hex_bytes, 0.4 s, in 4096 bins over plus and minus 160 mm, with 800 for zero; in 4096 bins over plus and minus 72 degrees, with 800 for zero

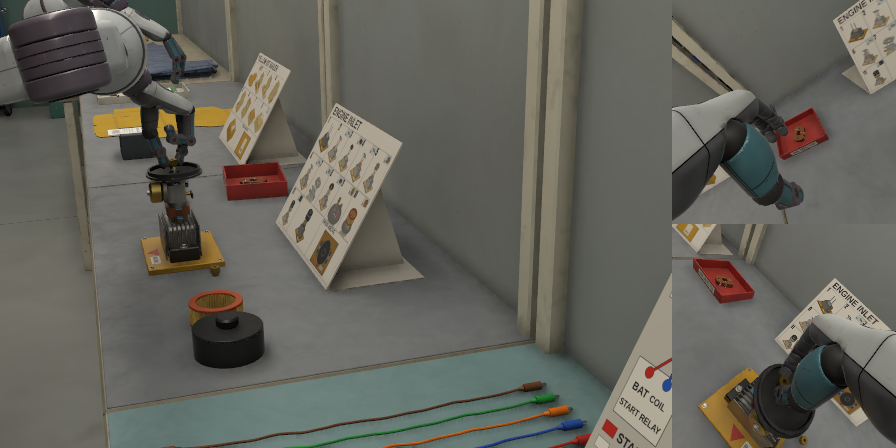R -344 426 1742, -1 100 1, 80 0 60, 2, tips 20 42 153, 24 75 155, 9 54 85. L -447 323 2130, -1 100 0, -96 -1 -26, 80, tips 21 -8 153, 34 -108 155, 9 -108 154. Base. Camera 628, -1 31 95, 100 3 0

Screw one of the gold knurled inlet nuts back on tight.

8068027FF7FA801CBCFFF80D7DF8067FF80D8018018087CB80080080080080080054E800800800800800800800800800800800800
